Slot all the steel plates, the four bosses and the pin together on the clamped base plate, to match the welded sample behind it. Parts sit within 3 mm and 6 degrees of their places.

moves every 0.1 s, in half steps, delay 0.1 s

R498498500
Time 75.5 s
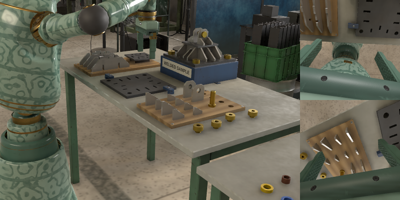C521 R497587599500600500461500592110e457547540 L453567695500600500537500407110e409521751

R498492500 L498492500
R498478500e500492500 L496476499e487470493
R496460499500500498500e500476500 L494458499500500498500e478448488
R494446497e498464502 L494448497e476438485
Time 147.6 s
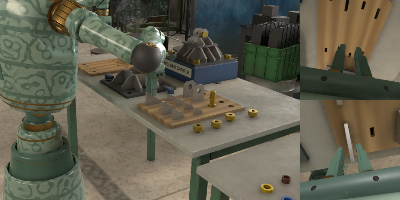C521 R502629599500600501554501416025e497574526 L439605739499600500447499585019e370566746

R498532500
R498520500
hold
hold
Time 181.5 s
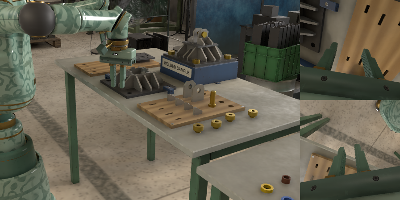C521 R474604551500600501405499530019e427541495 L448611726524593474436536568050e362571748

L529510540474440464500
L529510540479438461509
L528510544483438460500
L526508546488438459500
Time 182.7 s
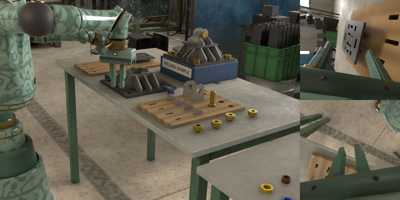C521 R474604551500600501405499530019e427541495 L463620756586534538468594487068e345606728

L519518516
L529514516500496498500
L526508513
hold
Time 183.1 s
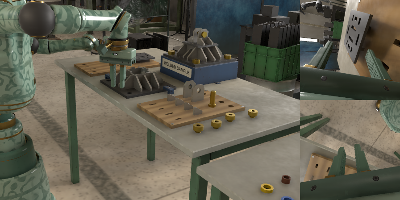C521 R474604551500600501405499530019e427541495 L468624760584530544473595487068e351610724

hold
hold
L513508505508500489500
L527518507514498480500
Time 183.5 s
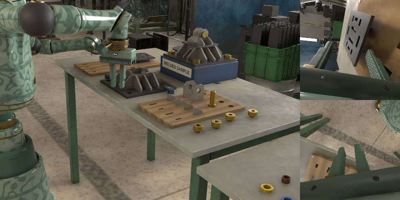C521 R474604551500600501405499530019e427541495 L469624760585529545474596487068e352611722

L537518509511500484500
L538508514505500493500
L537500517
L533500517500500500483
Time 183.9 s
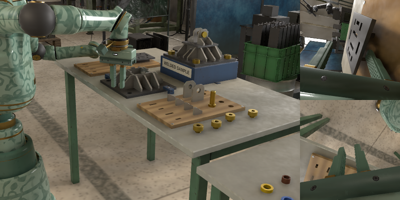C521 R474604551500600501405499530019e427541495 L477627763587518546483598494068e361615717

L520500510
L507498505498500502470
L500496500498500502500
L500496500499500504481
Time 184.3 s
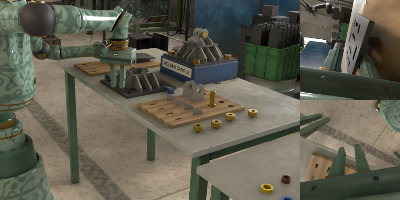C521 R474604551500600501405499530019e427541495 L481627765586520546482598493034e364613718

L498498498499500504500
L498498500497500504484
L498498500497500504500
L498494500499500504500
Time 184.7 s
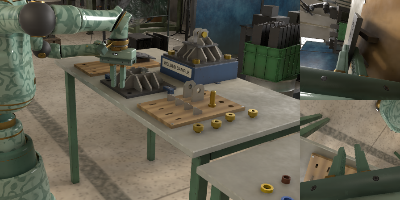C521 R474604551500600501405499531019e427541495 L481628765586523546479597491008e364612720

hold
hold
hold
R501498516500498500504 L498480498
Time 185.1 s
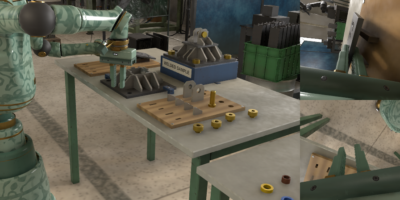C521 R474604551500600501405499531019e427541495 L481628765585524546477597490008e364611721

R504498533502498500512 L497464493
R507498550502496498500 L497456475503500496500
R507498560502494498511 L495458450503500493500
R509498571502490498500 L495466420504500491500
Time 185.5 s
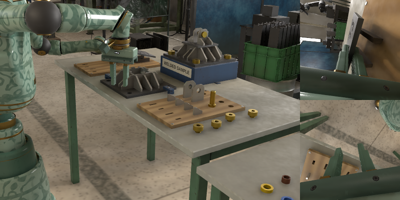C521 R475604559500600502404499528042e432539501 L480623762585526546476596490008e363611721

R509496579504490499514 L495472401504500489500
R510498583507490497500 L492478393504498489500
R510496585507488497516 L493476391504498489500
R510496585507486497500 L493476391504500489500
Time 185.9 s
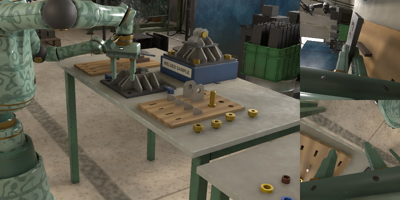C521 R478603576500600505402499521070e441538513 L479619741585522548480598491008e361621706

R510496585506486499517 L493476391504500489500
R512496586506486499500 L493476391506498489500
R509498587506484499513 L493476389506498489500
R510498585507484497500e525500568 L495478389505500487500
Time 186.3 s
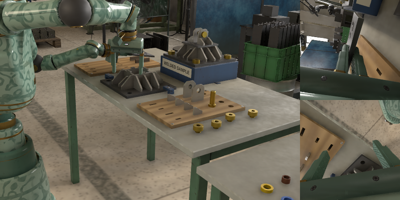C521 R480603594500600509401499511101e448539527 L477616719585516550485599494008e361627688

R510496585507486497507 L493478389505500487500
R509496587507486497500 L493478389506500489500
R509496587506486499500 L493480389506500491500
R512496586506486499500 L495478391504500489500e499500441
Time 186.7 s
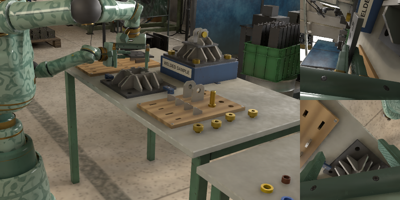C521 R482603613499599513400499500109e453540542 L476613696585510551491600497008e360628670

R510496585506488499500 L493480391504498491500e506500471
R508496583506490499500 L493482389504500491500e515498495
R509496579504490499500 L494488393506500491500e520496500
R509496569504492499500 L495506409e518496500
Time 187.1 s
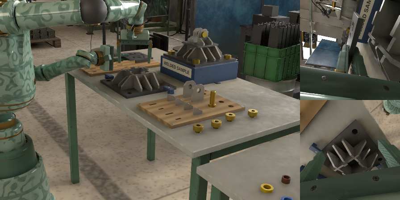C521 R485602631497599516400499491109e454542559 L475610673585505553495600498008e363627665

R509496561504494499500 L497524430503502493500e511498496
R507498548502494498500 L498536459e502500498
R503498535 L500536482e500502502
R501496516 L499522494e499500504
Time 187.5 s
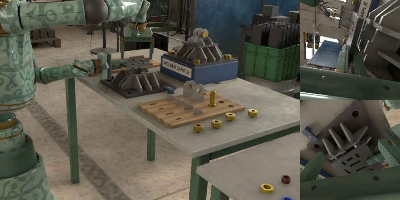C521 R486602643496598518401499486109e453544571 L474617661585502553498600499008e364627663

R499496504 Le501500504
hold
hold
hold
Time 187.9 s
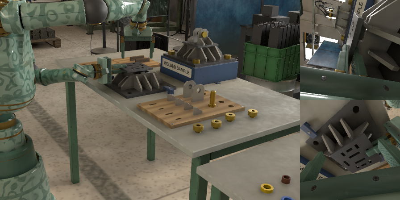C521 R487602645497598518401499486109e452544571 L474619661585503553497600499008e364627664

hold
hold
L498492502
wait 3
L505498497505498497500
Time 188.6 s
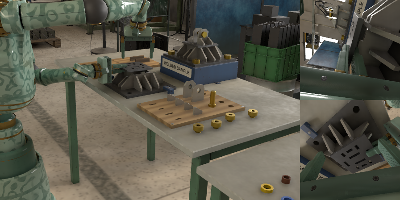C521 R487602645497598518401500486109e452544571 L474619661585502553498600499008e364627664

L511504496e519498506
R498498500 L509506496505498497500e518498510
L504506499
L500500500
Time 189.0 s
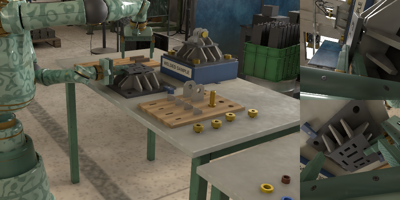C521 R487602644497598518401500486109e453544571 L476621660584502554497600501008e367627664

hold
hold
L498498500500500498510
L498498500500500498507
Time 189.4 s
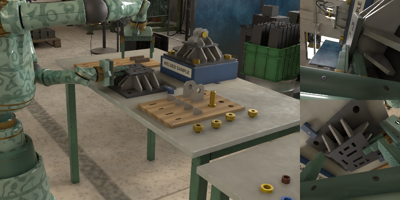C521 R487602645497598518401500486109e452544571 L476621661584501554498600501012e367627664

hold
hold
L498502500
L487500491
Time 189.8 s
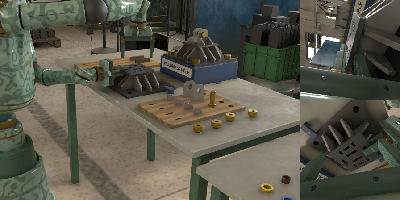C521 R486602645497598518401500486109e452544571 L476621661584500554498600502015e367627664

L478500486e487502502
L482498488e491502504
hold
hold
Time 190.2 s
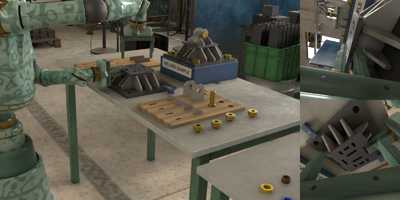C521 R486602644497598518401500486109e452544571 L473621659584500554499600501015e365627665

hold
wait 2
L498500500
L500502500
hold
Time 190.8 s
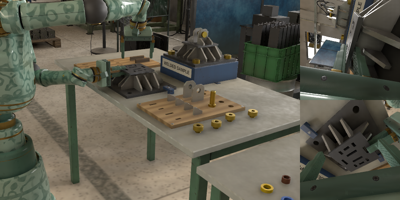C521 R486602644497598518401500486109e452544571 L473622659584500554498600502015e365627665

hold
L498498500
hold
L498498500500500500485
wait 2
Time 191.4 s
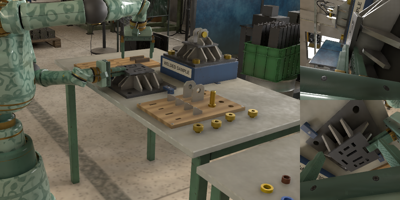C521 R486602644497598518401500486109e452544571 L473622659584500554498600502007e365627665

hold
L504498503
L513496509
L516496511
L515496509
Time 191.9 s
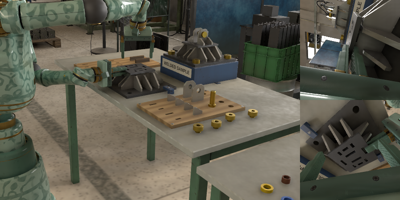C521 R486602644497598518401500486109e452544571 L475622660584501554498600502007e366627665

L509498506
L504498503
hold
L498492502
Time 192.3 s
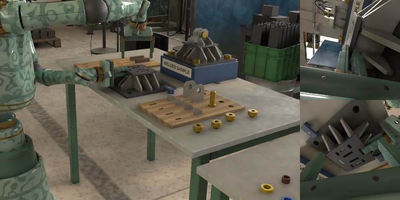C521 R487602645497598518401500486109e452544571 L477622661584503554497600501008e367627665

hold
L498492498
hold
L498494500
L498496502
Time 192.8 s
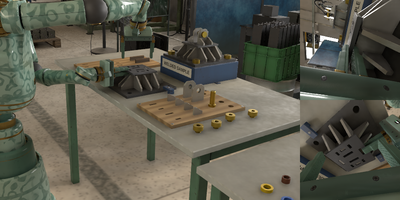C521 R487602645497598518401500486109e452544571 L476622660584503554497600501008e367627665

L498498502
L498498500
hold
hold
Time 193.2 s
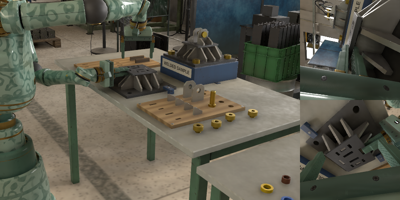C521 R487602645497598518401500486109e452544571 L476623661584502554497600501007e367627665

hold
hold
L498494500
L498492500
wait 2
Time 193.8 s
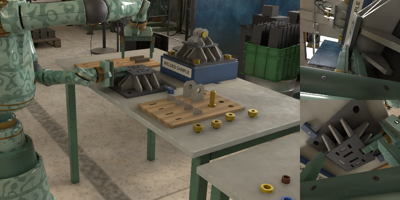C521 R487602645497598518401500486109e452544571 L476623661584502554497600501007e367627665

hold
L498496500
L498500500
L498502500
hold
L498500500
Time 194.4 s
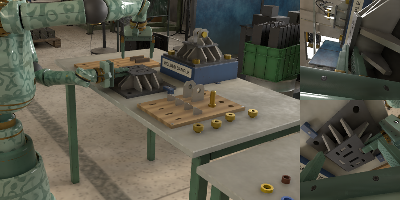C521 R486602645497598518401500486109e452544571 L476623661584501554498600502007e367627665

hold
hold
hold
R501500476500490500493 L498496500500500500510
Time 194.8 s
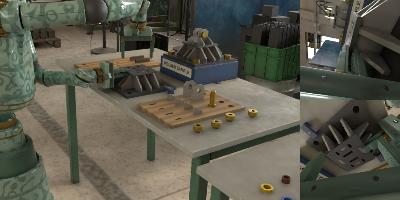C521 R486602645497598518401500486109e452544571 L476623661584501554498600502007e367627666

R504500450498476500474 L494496497
R509502424496458499500 L482496488
R511504411494444499480 L469496484500500502500
R512504407493434497500 L465490493496500509500
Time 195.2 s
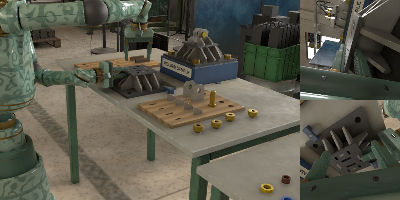C521 R488602633494599515406500465069e454546560 L474623659584501554498600502017e365627665

R511504411493430497480e503506444 L467482510488500518500e472504497
R511504414493430495500 L468474537479500535500e481502504
R511502425495436495500 L466472550475500544500e498500512
R507502453496458497500 L475480532482502531500e523500547
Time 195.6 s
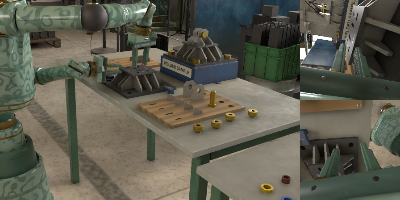C521 R491603614493599507435501424043e454548548 L467619663582522553480597491017e361628665

L490492510491502513500e549496585
R500500500 L502498502e564486602
L502500500e570474599
Le570464591
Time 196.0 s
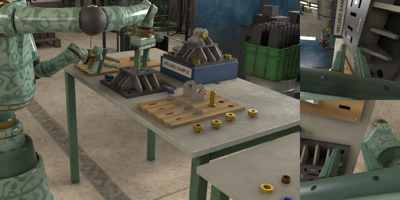C521 R491604611493600505445501417043e454548547 L465617666580533550470594486017e372625684

Le569458583
L502500502500500500500e569450573
L502502502e569446562
L500500500e569440552
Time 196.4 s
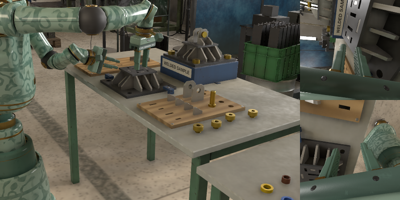C521 R491604610493600505445501417043e454548547 L465617666580532550471595486017e387615699

Le567436544
L500500500e565432535
R498498498500498500481 L499500504500498502500e562430528
R503500476498480498500 L484492529490500518500e528442546
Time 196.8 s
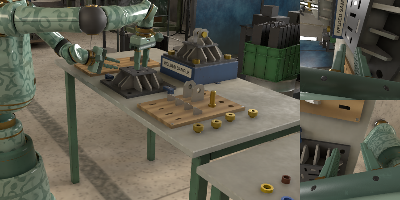C521 R491603610493600505445501417043e454548547 L465617666580532550471595486017e400601707

R509502445499452496500 L463480564477500542500e482460572
R511502425497436493500 L448474588469502555500e457454596
R512502417497430493500 L442476599467502557500e447436606
R513506411499432494500 L441480603469502555500e437422606
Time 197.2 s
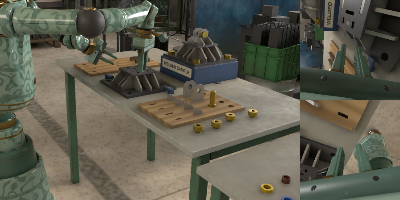C521 R493604599496600502476501403024e453551537 L457613680567561542445579472017e394590726

R514506407501436494500 L439482602469502555500e424418595
R512504419501452494500 L438480600469502557500e419420580
R508502440499468496500 L438476600467502557500e420426564
R505500466498484498500 L440476598467500555500
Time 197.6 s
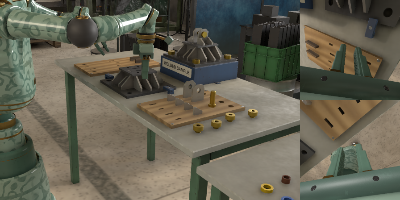C521 R496605581500600502517502401024e448555525 L445609701536590525420543459017e378574743

R502500488500494500500 L443474595470500551500
L453476576474502542500
L465480556480502531500
L479488533488500518500
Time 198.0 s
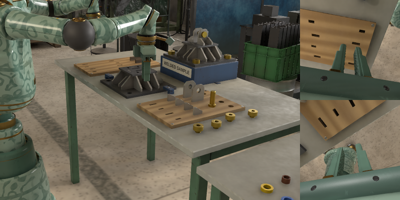C521 R497605578500600501522501402024e448555524 L434605719504600505411506454017e368564748

hold
hold
hold
L500500500
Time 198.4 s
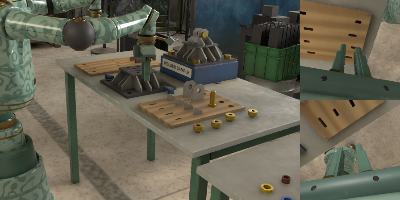C521 R497605578500600501522501402024e448555524 L432604722498600501411499454017e368564748

hold
hold
R500500500
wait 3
B501499501
B504498505
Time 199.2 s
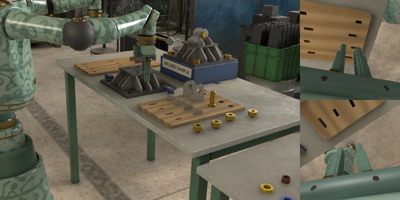C521 R497605578500600501522501402024e448555524 L432604722499600501411499454017e368564748

B508496510
B511494515
B514492519
B517490522
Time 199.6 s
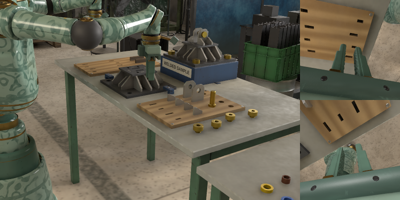C521 R503605583500600501526501403024e456555527 L432604724498600501413499450017e367564748

B520488526
R500500500 B522487529
B524487531
B525486533
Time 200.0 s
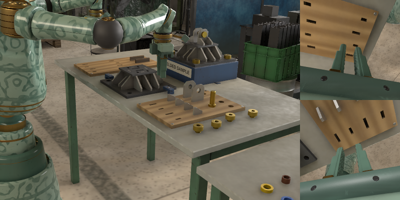C521 R515605593500600501533501406024e473555533 L433604727498600501418499443017e366564746

B526486534
B526485535
B526485534
B525486533
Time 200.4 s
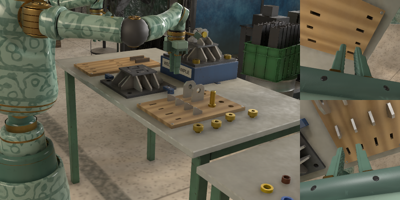C521 R528605607500600501543501410024e492555542 L432604732498600501424499435017e364564744

B524487531
B522488529
B520489526
B518490522
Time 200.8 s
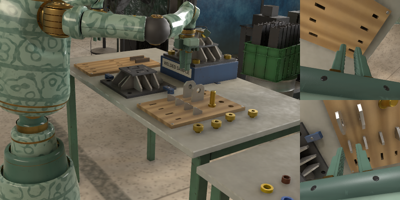C521 R538605619500600501550501414024e508555552 L432604736498600501430499429017e363564742

B515492519
B511494515
B507495510
B503497505
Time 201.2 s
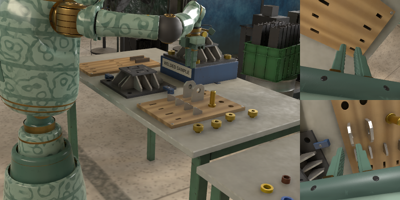C521 R543605626500600501554501416024e516555558 L432604738498600501433499426017e362564741

hold
hold
hold
hold
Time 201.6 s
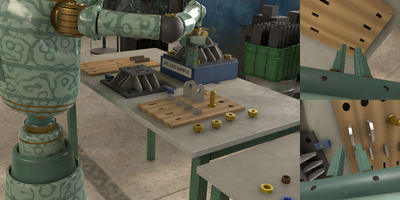C521 R543605627500600501555501416024e516555558 L431604738498600501433499426017e362564740

hold
R501512494
R504528491500502500500
R506544489
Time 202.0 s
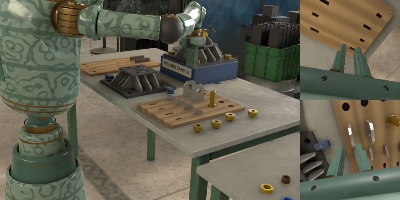C521 R543608626500600501554501416024e516557558 L431604738498600501433499426017e362564740

R506550489500502498500
R503544493500502498500
R498530498
R498516500
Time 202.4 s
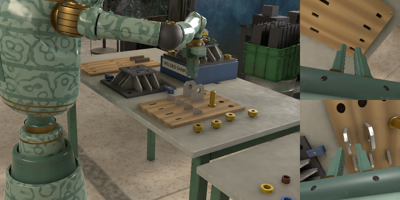C521 R544617624500600501553501415024e515562556 L432604738498600501433499426017e362564740

hold
hold
hold
R494510501500498500500
R489524504
